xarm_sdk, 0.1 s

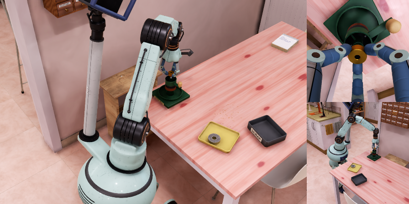R 403 255 899, 0 0 -100, -92 -38 0, 24, tips 0 -20 147, 17 10 146, -18 10 147. Base. Camera -628 -840 2056, 48 57 -67, 77 -64 0
arm.set_servo_cartesian([403.0, 255.0, 898.8, -180.0, -0.1, -67.6])
arm.set_gripper_position(146)
arm.move_thumb(0.0, -19.9, 146.8)
arm.move_index(17.2, 10.1, 146.3)
arm.move_middle(-18.3, 10.0, 146.7)
base.move(0.0, 0.0, 0.0)

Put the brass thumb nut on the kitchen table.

arm.set_servo_cartesian([402.6, 254.1, 909.8, -180.0, -0.1, -68.1])
arm.set_gripper_position(57)
arm.move_thumb(0.0, -12.2, 144.0)
arm.move_index(12.2, 4.1, 143.3)
arm.move_middle(-14.2, 3.9, 143.6)
base.move(-0.1, 0.0, 0.0)
